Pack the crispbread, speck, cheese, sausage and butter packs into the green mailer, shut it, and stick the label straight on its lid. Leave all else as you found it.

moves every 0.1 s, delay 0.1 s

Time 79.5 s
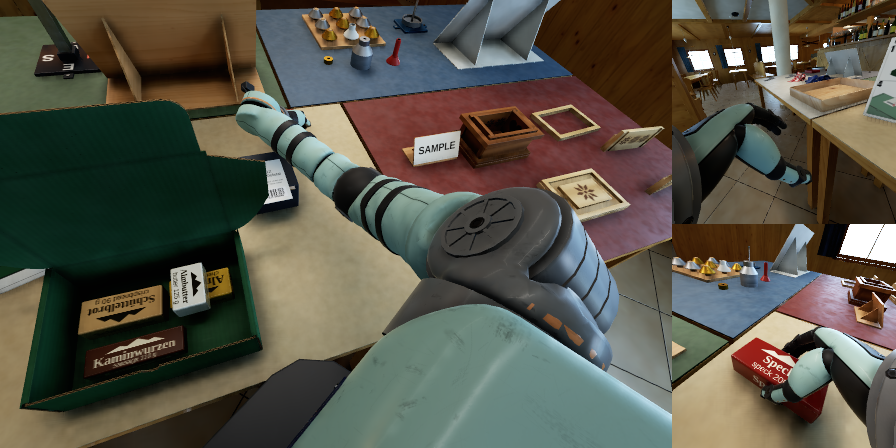C555 R484630422477581554592500539046t513510604i517569605m503568605e522594334 L380606182466572561594521528066t513500604i518422605m504422605e465557111 E452550

R507475478501489501500t502524495i500484498m501487498
R511473469502484501500t502524495e543521487
R512475465501481501500e547518486
R512477464501480502500t502525495e545513486
R511478464501480502500e544509487
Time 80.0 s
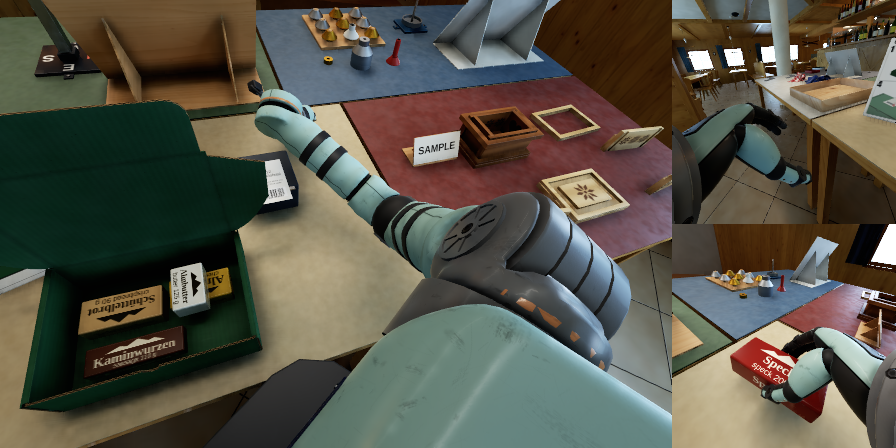C555 R488618406460579547577501564045t512510604i518568605m504567606e544604327 L379606182466571561594521528066t513500604i518422605m504422605e465557111 E452550

R511478464501480501500e542504488
R511478464501481501500e541500489
R510479466501482501500
R509481470501483501500
R507485479501488501500
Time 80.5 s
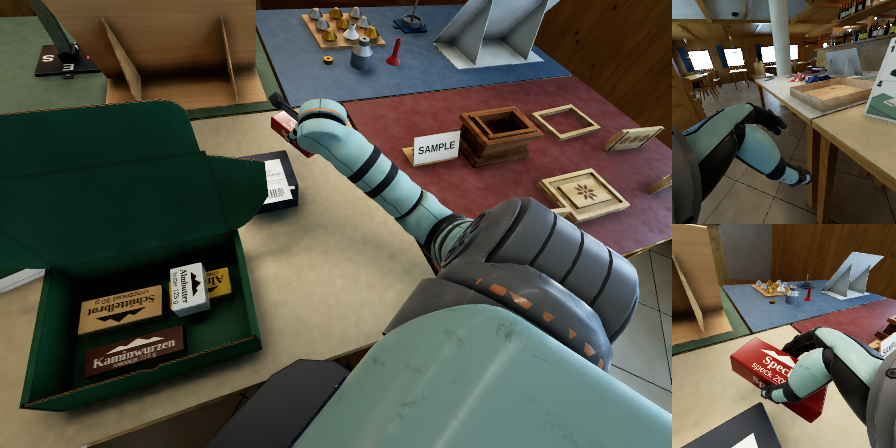C555 R492608389446577534553500585045t512510605i518568605m504567606e562605322 L379606182466572561594521528066t513500604i518422605m504422605e465557111 E452550

R504491487500493501500
R502495494
R501497497500499500500
R500498499500499500500
Rt503525495
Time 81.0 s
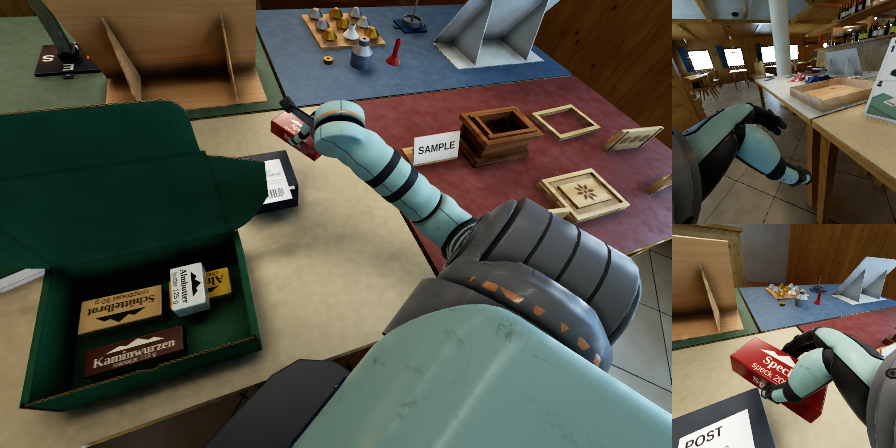C555 R493605383443577529544500590045t512510605i518568605m504567606e569604320 L379606182466572561594521528066t513500604i518422605m504422605e464557111 E452550

hold
hold
B497506493
B492515479
B488526465
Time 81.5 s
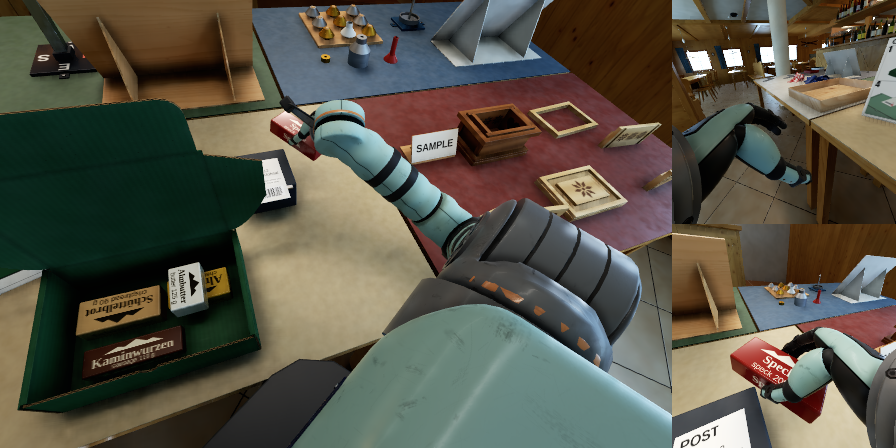C555 R493605383442577528544500590045t513510605i518568605m504566606e568603320 L379606182466572561594522528066t513500604i518422605m504422605e465557110 E452550

B483535452
B480543442
R500497497 B478549434
B477553430
B476553428
